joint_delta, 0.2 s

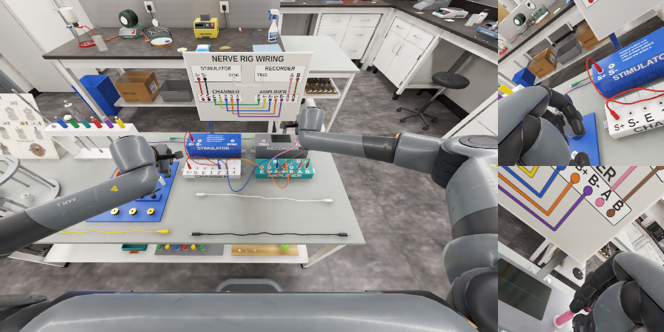R joints 67 56 -87 88 31 -54 85, 716 -223 142, 13 -11 -99, 97 -17 15, 4, tips 13 41 122, 24 54 123, 6 69 126, -13 42 57. L joints 11 77 -33 137 28 -77 82, 490 277 185, 1 0 -100, -94 -33 -1, 9, tips 18 -28 107, 26 -64 109, 6 -44 74, -13 -40 67. Torso joints 716. Base. Head 0 52. Camera 127 0 664, 62 0 -79, 0 -100 0

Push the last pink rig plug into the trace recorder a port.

R515579508619513457508523t503486501i501513502m500504499r500498506 L448557554500501562501501t500500500i500500500m500500499r500500500 B500500500
